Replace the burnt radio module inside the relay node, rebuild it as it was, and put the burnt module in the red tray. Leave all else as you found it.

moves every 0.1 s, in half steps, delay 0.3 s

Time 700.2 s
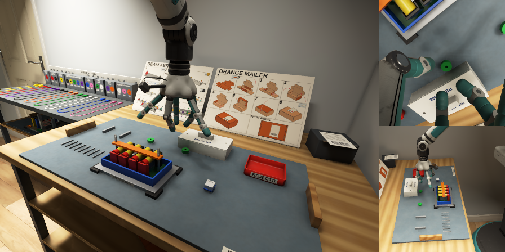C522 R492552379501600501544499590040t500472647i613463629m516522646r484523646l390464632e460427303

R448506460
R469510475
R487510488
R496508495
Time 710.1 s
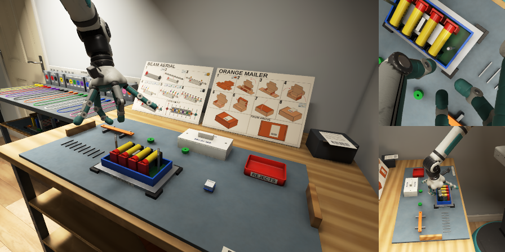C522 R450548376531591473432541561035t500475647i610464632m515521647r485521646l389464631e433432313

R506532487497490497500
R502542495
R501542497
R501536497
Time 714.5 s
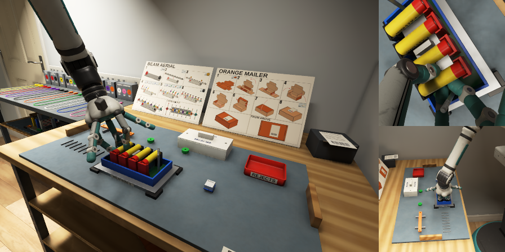C522 R455567366545587478422550538016t500484646i612464629m508513646r491513646l389464631e430434314

R499492498i494502505m483471472l506502505
R499488498t500537466i494502504l506502504
R499484498i494502504r517469472l504501503
R501482497i493502504
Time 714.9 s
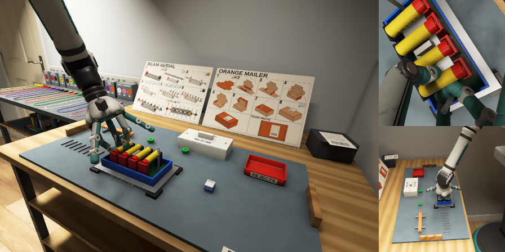C522 R456567366545587478422550538012t500485645i606466635m506512645r494512645l396466637e430434314

R501478497i493502504m484470473r516468472l503501502
R501478497i493502504l501500500
R501484497i494502503
R501490497i495502503r515468472l501501501
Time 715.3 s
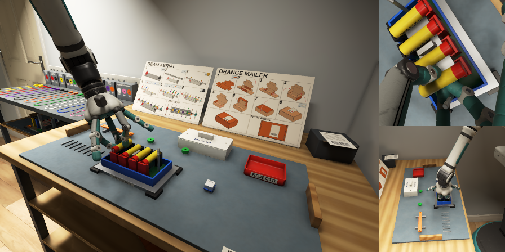C522 R455564366545587478422550538012t500485645i598468640m506512645r494512645l400467640e430433313

Ri496501502m485470473l505502503
R502496499l504502502
Rt500538465l501500500
Rl502500501
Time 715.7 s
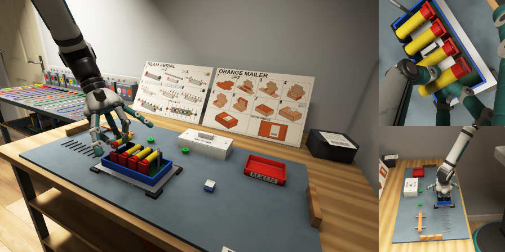C522 R455561366545587478422550538012t500485645i591471644m506512645r494512645l401468641e430431312

Rr514467472l504501502
R501496497t500536468m487471475r513468474
R501492497t500532474i498501501m490474480r510472479
R501484497t500528479i497501501m493477484r507475484l503501501
R501470497t500523484m496481489r503479488l503501501
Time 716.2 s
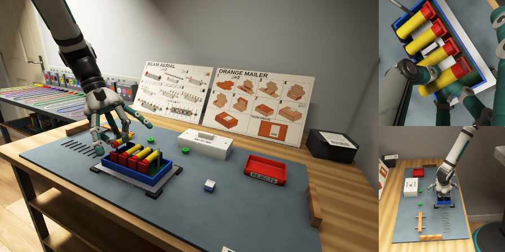C522 R455561366545587478422550538012t500485645i589471645m506512645r494512645l407469643e430431311

R501458497t500518489m499485493r500483492l503501501
R501450497t500517490i501500500m501487494r499484493
R497448497501500502500t500516491m502488495r498486494
R485462499505500507500t500515491i502499500m502489495r497487495l499500500
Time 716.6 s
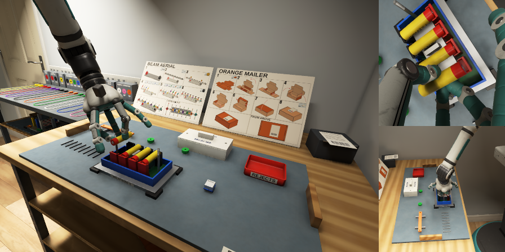C522 R455558366545587478422550538013t500484645i587472646m507512645r493512645l411471645e430429310

R470484501508500514500t500515492m503490496r497488496
R448508503513502523500t500515492m504490497r496489496
R429532505518502532500t500515492m504491497
R417564506521500539500t500515492i500500499r497490497
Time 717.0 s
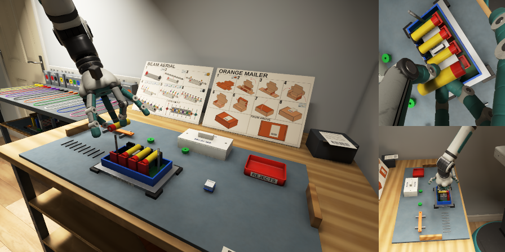C522 R454548366543588480421547539013t500483646i588471646m507511645r492511645l412471646e430423305

R415590507524500540500i501500499m504491497
R427590506520500535500i500500499
R446572503516500526500
R468552499510500515500m504492498r497491497
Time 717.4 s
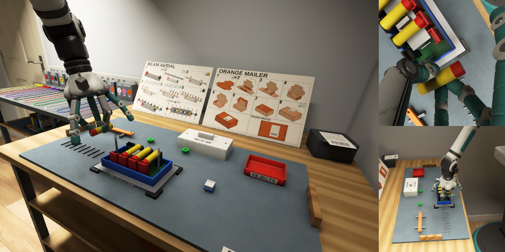C522 R438556368522597491413524543014t500482647i588471646m508511645r491511646l411471646e429421303

R486536497505500509500
R496528500
R501522497
R501514497
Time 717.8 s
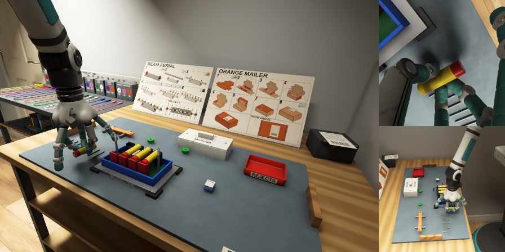C522 R425572370504600502411502545015t500482647i588471645m509511645r491511646l411471646e428427308

R501508497
hold
hold
hold
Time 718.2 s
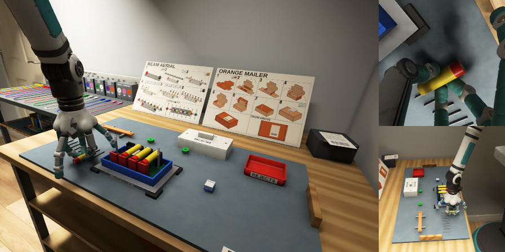C522 R425577370502600503411500545015t500482647i588471645m510511646r491511646l411471646e428430311

R501500497t500508496m501496498r499496498
Rt500499500m500499500r500499500
R501500497m501500500r499500500
Rt500499500m501500500r499500500
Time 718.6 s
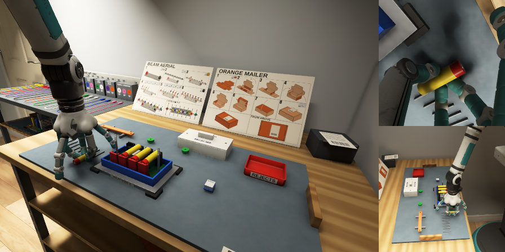C522 R424578370502600503411500545015t500482647i588471645m510511646r491511646l411471646e428431311

R503500497t500499500m501501500r499500500
Rt500498500i502499499m501501500r498501500l498499499
R503494497t500494500i504499498m504504500r496504499l496499498
R501486497t500494500i514496493m504505500r495506499l487496492
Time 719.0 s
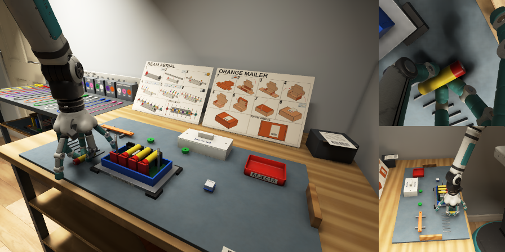C522 R424578370502600503411500545018t500481647i588471645m510513646r491513647l411471646e428431311

R501472497t500497500i514496492m502504500l485495491
R501460497t500501500i516495490r499503501l485495490
R504456499i511496492l489496491
R508456499499500498500i508497493r501500501l492497493
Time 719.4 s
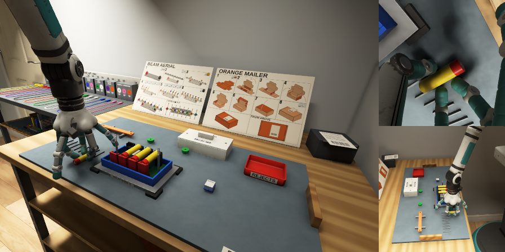C522 R425576370502600503411500545029t500476647i597468641m513517646r487517646l403469641e428430311

R522456496495500493500
R540452491491500486500i503499497
R562440487488500479500i502499498m500500501
R578430485483500472500
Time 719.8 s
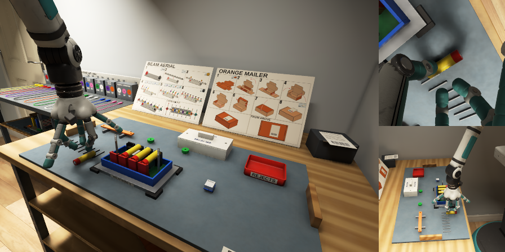C522 R426567370503600503411502545029t500477647i610464632m513518646r487519647l389464631e428424306

R591426485482500468500i504499496
R592436484481500467500
R584470485482500470500
R570504488486500473500
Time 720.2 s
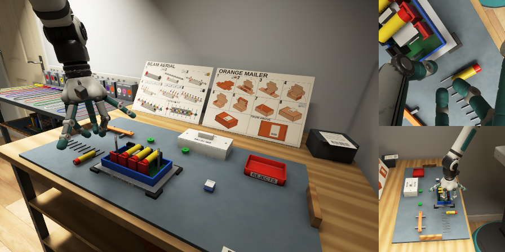C522 R440554367520598492413521544029t500477647i610464632m514518647r487519647l388463630e430420302

R550528490490498480500
R528536494494498489500
R513538495498500494500
R505534496
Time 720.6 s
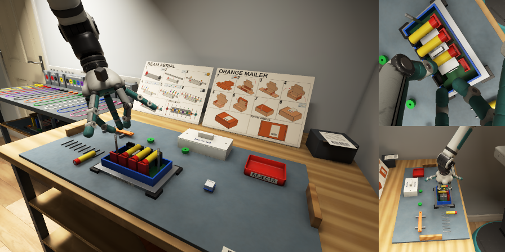C522 R458549364539590481419543540029t500477647i611464631m513518647r487519647l388463630e433421303

R501526497
R501520497
R501514497
R501508497
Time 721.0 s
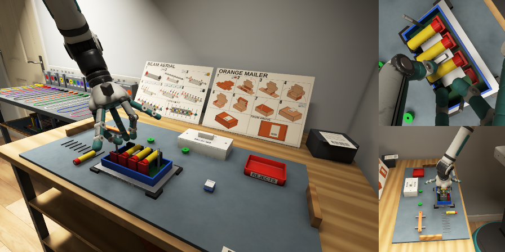C522 R460558364542588479421547539029t500477647i611464631m513518647r487519647l388463630e433426308

hold
hold
hold
Rt500494500i506498494m494492500r506491500
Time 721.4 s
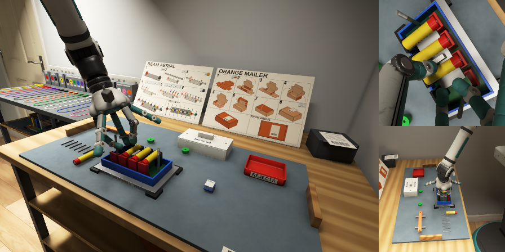C522 R460560364543588480421547539029t500477647i611464631m513518647r487519647l388463630e433428309

hold
Ri504499495
Ri501500499
Ri501500499
Ri502499497
hold
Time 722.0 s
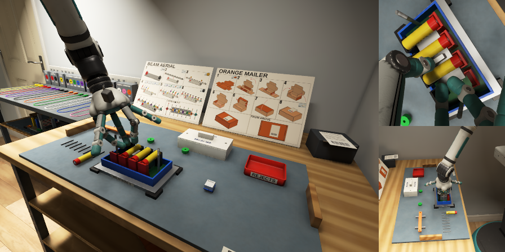C522 R460560364542588480421547539021t500472647i615463627m508511647r492511647l388463630e433428309

hold
Ri504499496
hold
Ri503499496
Ri500500499
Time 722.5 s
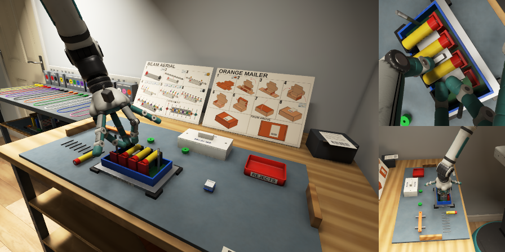C522 R460560364542588480421547539020t500472647i613463629m508510647r493510647l388463630e433428309

R501500497
R503508497i503499497
R505514496
R505518496i504499496
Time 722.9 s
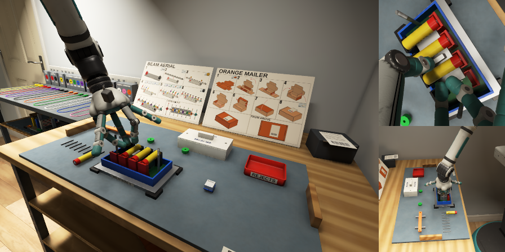C522 R460560364542588480421547539020t500472647i613463629m508510647r493510647l388463630e433428309

R503520497i501500499
R501516497i499500500
R501510497i498500501
R507504495i497501502
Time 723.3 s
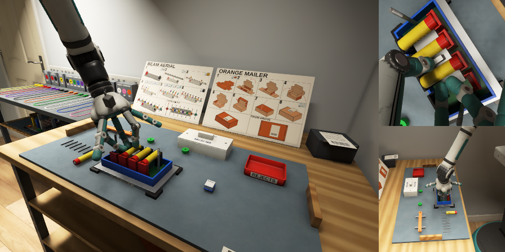C522 R461564364542588480421547539020t500472647i616463626m508510647r493510647l388463630e434430311

R514500491i497501502
R515498490499500498500m499500500
R517498489m499499499r500500499
R515498490501500502500m499497498r500498498
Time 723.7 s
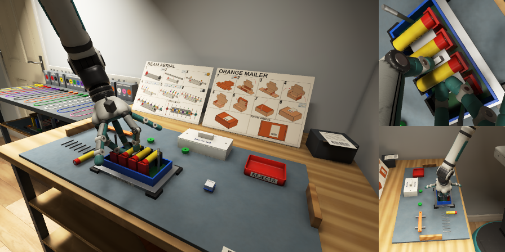C522 R461566363542588480421547539019t500472647i613463629m508510647r493510647l388463630e434431312

R514498491502500506500m499494497r500494497
R512496493503500507500m499490496r500490496
R511494494503500507500m499486495r501486495
R510492492503500507500m498482493r501482494
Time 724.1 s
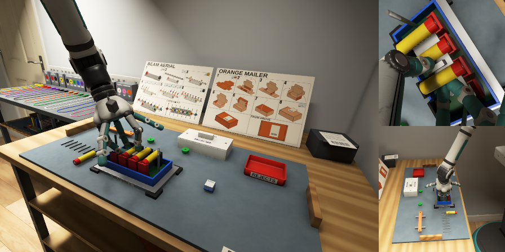C522 R463566363542589481420546539024t500472647i610464630m507514648r493514647l388463630e435430311

R510490492502500506500m498478491r500480493
R512492491501502504500
hold
R514498491
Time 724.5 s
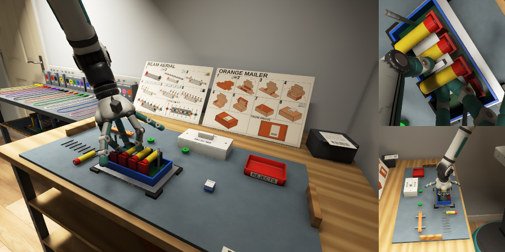C522 R463565363536592483417540540022t500471647i610464630m508513648r493512648l388463630e437428309

hold
hold
R499500498499500496500t500503499m500520506r501520506
R490498502t500508497m495525506r504525506
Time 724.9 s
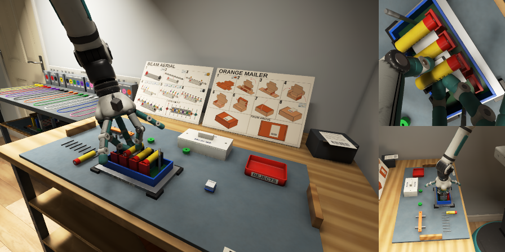C522 R463564363534592484417538541013t500471647i610464630m507500643r492500644l388463630e438427308

R486500503498498494500t500510496m497524506r504525506
R489502504497500493500t500503499m500503501r501503501
R494504502495500493500t500497501m501492498r500492498
R499504498495500493500t500495502m500490497r500489497
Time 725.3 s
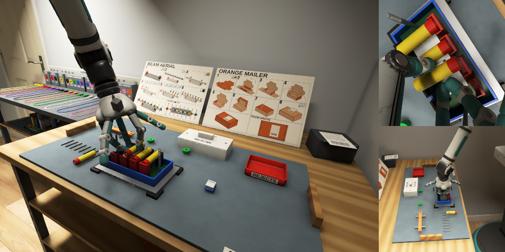C522 R463564362536591482418540540025t500474646i610464630m506516648r493516648l388463630e437427309

R511498494503500503500r500493498
R519490488508500516500t500498501
R517488489508500514500
Rm500496499r501497498
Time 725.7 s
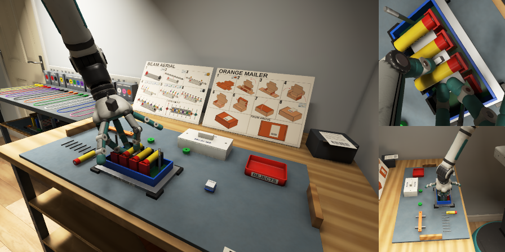C522 R462565363541589480420545539021t500473646i610464630m508512647r492512647l388463630e435430311

Rm500491498r502492496
Rm500487496r503489495
R505500496m499485495r503486494
R503508497m499484493r503485493
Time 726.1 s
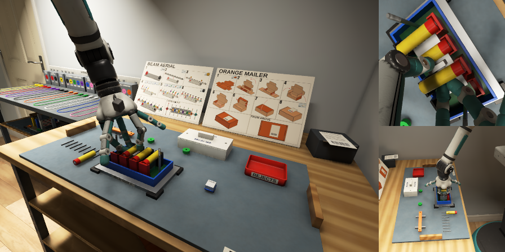C522 R464564362534593484417537541024t500472647i610464630m507514648r492513648l388463630e438426308

R499516496m498486493r503487493
hold
hold
R508502493
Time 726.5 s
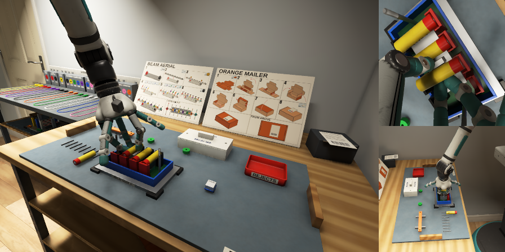C522 R463565363534593484417537541015t500472647i610464630m508505646r493505645l388463630e438427308

hold
Rt500506498i502499499m497503501r503504502
Rt500518491i501500500m491495494r508496495l504501503
Rt500527484i498501503m485485485r514487486l506502505
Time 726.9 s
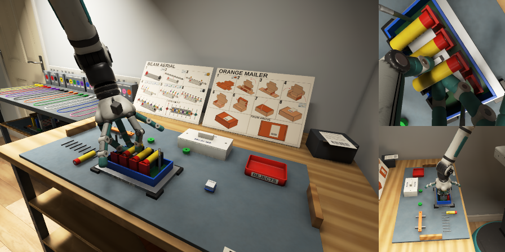C522 R462566363534593484417537541013t500471647i610464630m507502644r493502643l388463630e437428309

Rt500526484i495502505m484479479r516480480l506502505
Rt500523486i494502505m484478479r515479480l506502505
R500496496i494502505r515479480l506502505
R503494497i494502505l506502504
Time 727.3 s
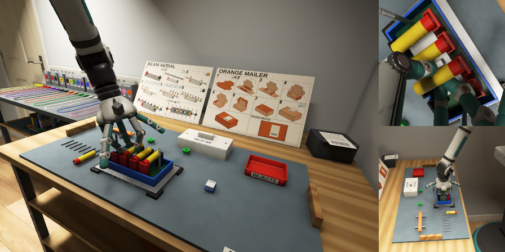C522 R463566363534593484417537541010t500478644i611464631m506506645r494506644l392465633e438428309

R503490497i494502504l506502504
R501488497i494502504l506502504
R499486498i493502504l506502504
R499482498i493502504l507503504
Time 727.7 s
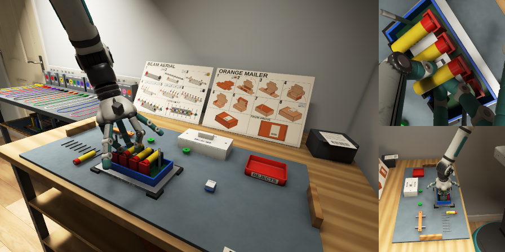C522 R463566362534593484417538541009t500477644i604467637m505505644r494505644l399467639e438428309

R499474498t500523486i493502504m485478479r516479479
R497466499501500502500i493502504
R487458501501500504500l503501501
R472454504503500507500
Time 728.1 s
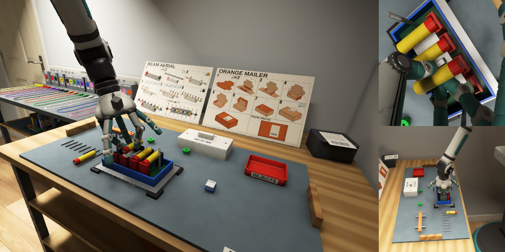C522 R463562362534593484417538541009t500477644i595469642m505505644r494505644l407470643e437426308

R447452512506500511500
R425456518508500514500
R410486521510500520500
R400522525510500522500
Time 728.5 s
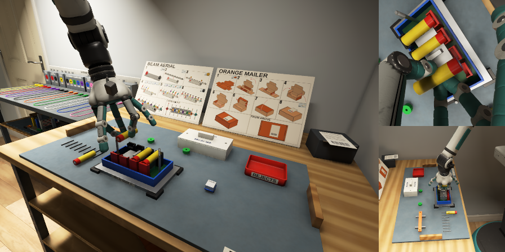C522 R458553364530594486415534541009t500476645i590471645m506504644r495504644l410471645e436421303

R397550526510498522500
R398564524511498524500
R407564520510500522500
R422558519511500517500
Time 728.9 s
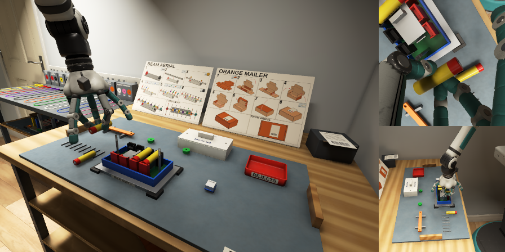C522 R437553369517598493412519543009t500476645i590471645m506504644r495504644l411471645e431419301

R445548512508500514500
R468538506505500509500t500523487m484479479r514479479
R485534501
R496532500
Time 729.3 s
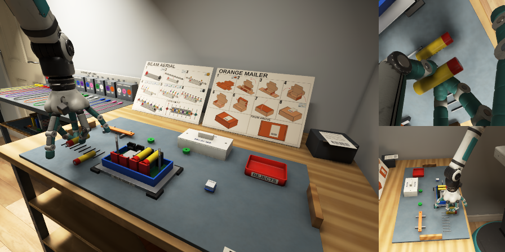C522 R417567374504600500410504543009t500476645i590471645m506504644r495504644l411471645e424426307

R501528497501500502500
R503522497t500525485r515481481
R503514497
R501508497t500527484m486482481
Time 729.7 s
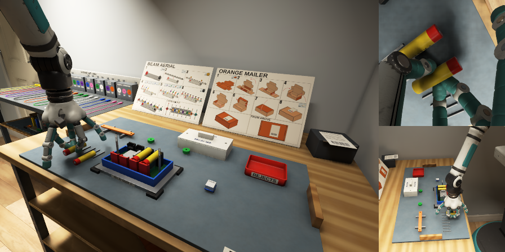C522 R414575375501600501410501543009t500475646i590471645m505502643r494502643l411471645e422431311

hold
hold
hold
Rt500514493m492490492r508491492
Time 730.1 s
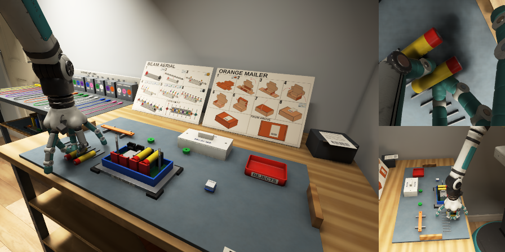C522 R414578375501600501410500543009t500474646i590471645m505502643r494501642l411471645e422434313

R502500499t500501500m499500500r500500501
Rt500499500m500501500r500501500
Rr500501499
Rm500500499r500500499
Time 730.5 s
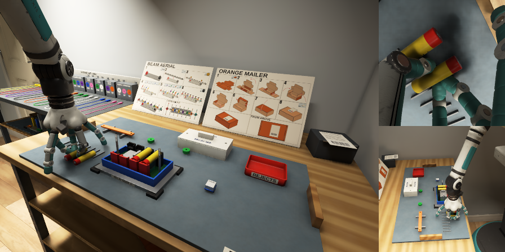C522 R414578375501600501410500543010t500473647i590471645m506502643r494501642l411471645e422434313

R503498497t500499499m500500499r500500499
R501492497m500500499
R501484497r500500499
R501470497
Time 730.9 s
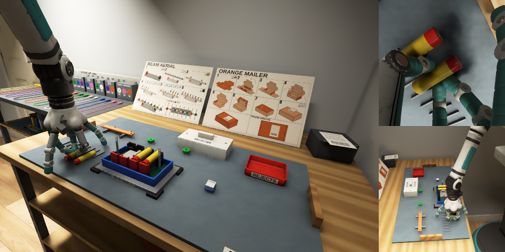C522 R414578375501600501410500543013t500472647i590471645m507504644r493504643l411471645e422434313

R501460497i505498497m501503501r499503501l495498497
R503456497500504500500t500501501i513496492m503508502r496509503l488496493
R509456495499508498500i515495491m505512503r495512503l487496492
R519454493499524496500t500502500i515495490m505510502r496510502l485495490
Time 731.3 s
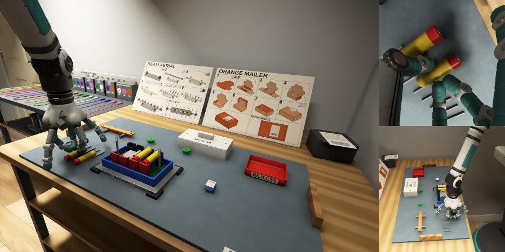C522 R414574375501600501410500543014t500471646i590471645m507504643r493504642l410471645e423432312

R532452490496542495500t500502500i511497491m503507502r497507502l488496491
R549442483493564492500t500503500i507498494l491497493
R562432478488582492500t500503500
R571436477486592492500t500503500i504499496l497499498
